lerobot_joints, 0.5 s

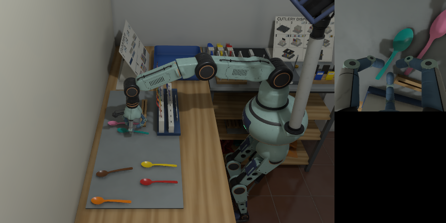R joints -9 68 37 1 68 105, 685 122 881, 1 4 -100, -12 -99 -4, 28, tips 0 -22 133, 19 11 132, -20 11 133. Torso joints 303. Base. Camera 531 1266 1973, -1 -76 -65, -100 0 2
{"j1.pos": -9.1, "j2.pos": 68.1, "j3.pos": 36.8, "j4.pos": 1.5, "j5.pos": 68.3, "j6.pos": 105.1, "grip.pos": 20, "thumb_x.pos": 0.0, "thumb_y.pos": -22.2, "thumb_z.pos": 132.6, "index_x.pos": 18.8, "index_y.pos": 10.9, "index_z.pos": 132.4, "middle_x.pos": -19.8, "middle_y.pos": 11.1, "middle_z.pos": 133.0, "t1.pos": 302.9, "forward.pos": 0.0, "left.pos": 0.0, "turn_left.pos": 0.0}

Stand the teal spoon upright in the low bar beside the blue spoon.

{"j1.pos": -8.8, "j2.pos": 68.9, "j3.pos": 35.1, "j4.pos": 2.0, "j5.pos": 69.0, "j6.pos": 104.7, "grip.pos": 20, "thumb_x.pos": 0.0, "thumb_y.pos": -22.4, "thumb_z.pos": 133.2, "index_x.pos": 18.7, "index_y.pos": 11.1, "index_z.pos": 131.7, "middle_x.pos": -19.7, "middle_y.pos": 10.9, "middle_z.pos": 133.0, "t1.pos": 302.9, "forward.pos": 0.0, "left.pos": 0.2, "turn_left.pos": 0.0}
